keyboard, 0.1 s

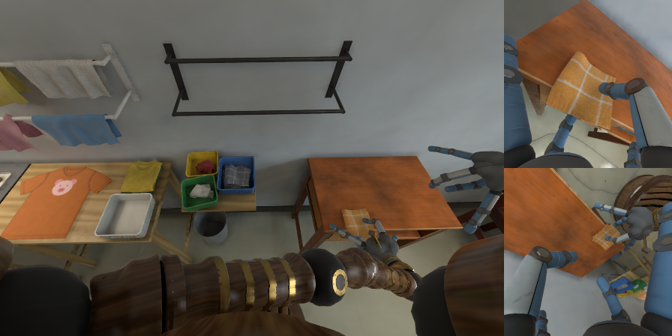R 656 594 340, -34 93 14, -94 -34 -2, 60, tips 0 -40 179, 146 0 158, 0 40 179, -146 0 157. L 483 871 283, -1 59 81, 20 -79 58, 63, tips 0 41 179, 145 0 158, 0 -42 179, -146 0 158. Base. Head 0 54. Camera 860, 0 82 58, 100 1 0

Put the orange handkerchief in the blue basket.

L> a1 r1 s2 x5 thumb 0 -3 0 middle 0 3 0
